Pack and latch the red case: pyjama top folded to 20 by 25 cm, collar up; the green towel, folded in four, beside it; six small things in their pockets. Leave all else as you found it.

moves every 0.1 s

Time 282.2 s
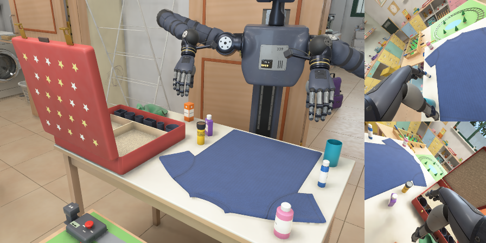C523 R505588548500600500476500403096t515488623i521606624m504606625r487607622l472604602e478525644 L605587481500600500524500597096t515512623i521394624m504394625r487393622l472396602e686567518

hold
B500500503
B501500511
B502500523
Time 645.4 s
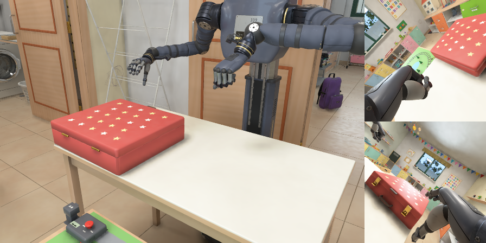C523 R447591605482577438478436427096t515488623i521605624m504606626r487607622l472605602e527565692 L533574492494600495584508554000t534436602i520458564m506460564r490462559l478463555e630528474

hold
hold
Lt500500501i500502503
Lt499511511i500506525m500502512r500502504l500500501
Lt495537522i501488552m499490540r499501529l502505511
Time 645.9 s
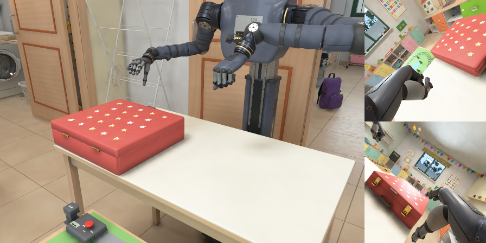C523 R447591605482577438478436427096t515488623i521605624m504606626r487607622l472605602e527565692 L532574492494600495584508554000t535442609i520464576m506462570r490464561l478463555e630528474

Lt490558522i503450558m499459557r498474557l500494540
Lt484559511i503436540m498435547r497440558l496460553
Lt486545500i500446510m499443523r498430534l493430535
Lt489524496l496442511
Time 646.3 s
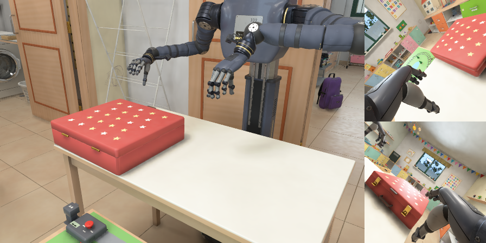C523 R447591605482577438478436427096t515488623i521605624m504606626r487607622l472605602e527565692 L532574492494600495584508554091t519506625i522400626m504400626r488405624l475416609e630528474

Li498490497m500489499l496467494
Lr500494499l499489495
Ll499494497
Lm500499500
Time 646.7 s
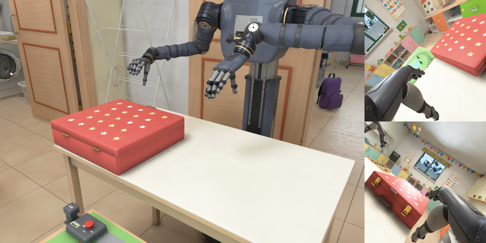C523 R447591605482577438478436427096t515488623i521605624m504606626r487607622l472605602e527565692 L532574492494600495584508554096t515512623i521394624m504394625r487393622l472396602e630528474

hold
hold
hold
hold
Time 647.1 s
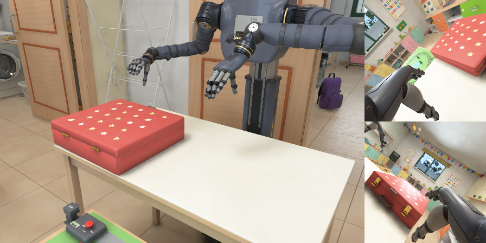C523 R447591605482577438478436427096t515488623i521605624m504606626r487607622l472605602e527565692 L532574492494600495584508554096t515512623i521394624m504394625r487393622l472395602e630528474

hold
hold
hold
hold
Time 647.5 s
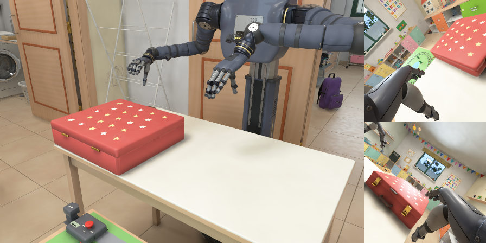C523 R447591605482577438478436427096t515488623i521605624m504606626r487607622l472605602e527565692 L532574492494600495584508554096t515512623i521394624m504394625r487393622l472395602e630528474

done
